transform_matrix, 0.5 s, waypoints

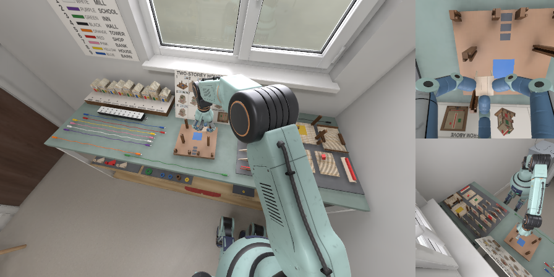R 494 336 862, -4 -2 -100, 45 89 -3, 24, tips 0 -23 132, 18 11 133, -15 8 132. Base. Camera 43 225 1478, 53 11 -84, 21 -98 0
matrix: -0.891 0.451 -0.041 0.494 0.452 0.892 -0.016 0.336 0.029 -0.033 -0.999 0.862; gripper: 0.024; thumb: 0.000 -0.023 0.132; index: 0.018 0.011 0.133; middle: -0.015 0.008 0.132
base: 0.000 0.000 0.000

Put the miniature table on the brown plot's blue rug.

matrix: -0.896 0.443 -0.037 0.502 0.444 0.896 -0.008 0.383 0.030 -0.023 -0.999 0.804; gripper: 0.009; thumb: 0.000 -0.020 0.130; index: 0.014 0.008 0.130; middle: -0.012 0.007 0.130
